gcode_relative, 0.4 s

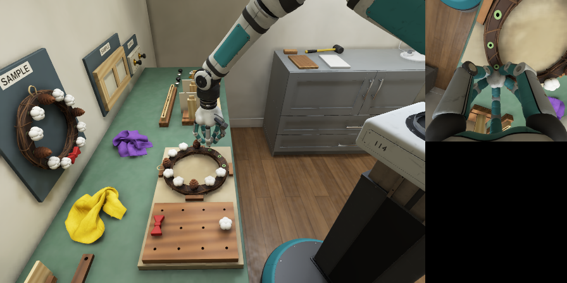R 397 -491 105, 0 0 -100, 70 -71 0, 31, tips 0 -22 146, 21 -7 146, 14 19 147, -14 19 146, -22 -7 146. Base. Camera 657 154 649, -31 -72 -62, -92 40 -1

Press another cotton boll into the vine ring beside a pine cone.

G91 G1 X0.2 Y1.4 Z0.3 A0.0 B0.0 C0.0 S15.8
